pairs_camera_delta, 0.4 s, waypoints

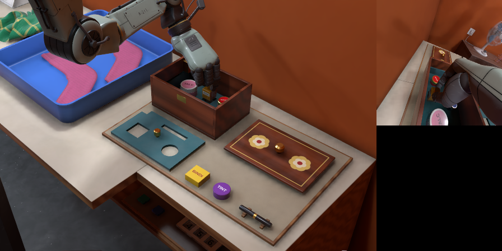R 59 -116 1402, 18 71 69, 52 53 -67, 5, tips 20 38 149, 21 70 151, 8 54 76, -13 52 67. Camera 891, 0 -77 -64

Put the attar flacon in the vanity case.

position x=-1 y=+3 z=+2 rotation rx=+0.0 ry=-0.4 rz=-0.3 grip=-5 thumb thumb_x=+0 thumb_y=+11 thumb_z=-2 index index_x=+2 index_y=-12 index_z=-4 middle middle_x=+0 middle_y=-1 middle_z=+0 ring ring_x=+0 ring_y=+0 ring_z=+0
